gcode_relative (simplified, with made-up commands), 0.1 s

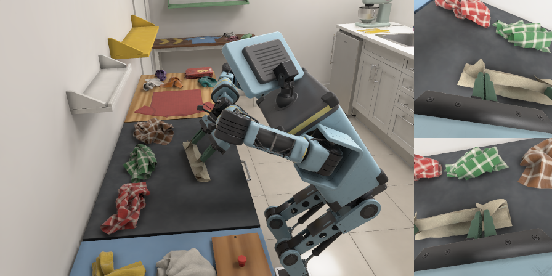R 513 -171 875, 71 13 -70, 19 -98 1, 7. L 482 -4 877, 70 13 -70, 19 -98 0, 2. Base. Camera 517 1195 1600, -4 -88 -46, -100 7 -4

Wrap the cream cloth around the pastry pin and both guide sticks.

T1 G91 G1 X-1.6 Y0.0 Z-3.5 A0.1 B-1.1 C0.1 S6.9
T2 G91 G1 X-1.8 Y-0.4 Z-3.7 A0.0 B-0.4 C-0.1 S0.7
